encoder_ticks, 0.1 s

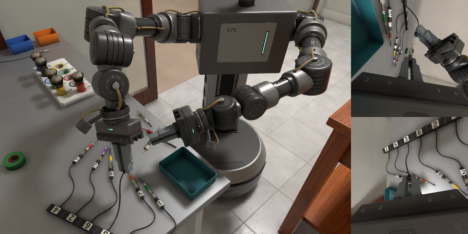R joints 118 44 -110 69 -70 13 150, 690 -422 102, 45 10 -89, -45 -83 -32, 10. L joints 91 -15 -99 59 -5 2 4, 598 -352 102, 26 -94 -21, 2 -21 98, 7. Torso joints 498. Camera 1113 -308 645, -74 2 -67, 3 100 0
3392,2544,802,2838,1247,2192,3756,10,3088,1872,927,2715,1988,2066,2089,7,498

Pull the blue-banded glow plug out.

3411,2556,791,2842,1273,2109,3729,0,3111,1874,912,2704,1991,2101,2055,0,498
